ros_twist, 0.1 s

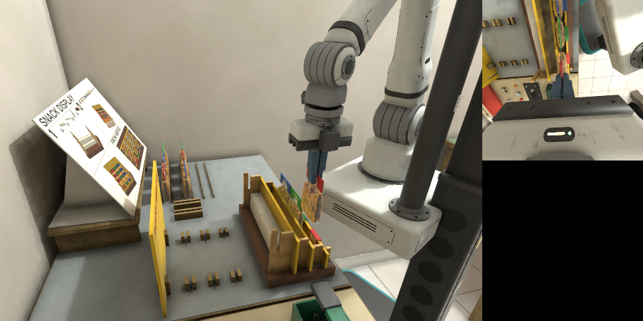R 36 385 231, 0 0 -100, -42 -91 0, 2. Base. Camera -288 836 537, 70 -55 -45, -62 -79 0

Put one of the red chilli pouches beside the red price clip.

twist: {linear: {x: -0.003, y: -0.009, z: -0.074}, angular: {x: 0.00, y: 0.00, z: 0.00}}
gripper: {position: 0.000}
cmd_vel: {linear: {x: 0.000, y: 0.000}, angular: {z: 0.00}}
